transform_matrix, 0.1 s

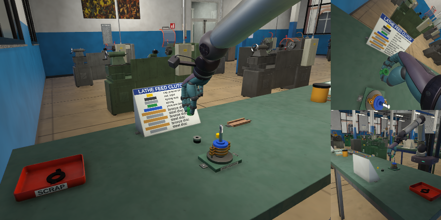R 590 -37 170, 0 0 -100, 96 -27 0, 15, tips 15 31 124, 24 60 125, 6 61 125, -10 43 56, -22 42 51. Base. Camera 73 385 395, 80 -50 -32, -54 -84 -3
matrix: 0.266 0.964 0.000 0.590 0.964 -0.266 0.003 -0.037 0.003 -0.001 -1.000 0.170; gripper: 0.015; thumb: 0.015 0.031 0.124; index: 0.024 0.060 0.125; middle: 0.006 0.061 0.125; ring: -0.010 0.043 0.056; little: -0.022 0.042 0.051
base: 0.000 0.000 0.000

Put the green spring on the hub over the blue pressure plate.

matrix: 0.266 0.964 -0.004 0.533 0.964 -0.266 0.004 -0.065 0.002 -0.005 -1.000 0.172; gripper: 0.001; thumb: 0.016 0.042 0.121; index: 0.023 0.055 0.123; middle: 0.006 0.055 0.122; little: -0.021 0.041 0.051
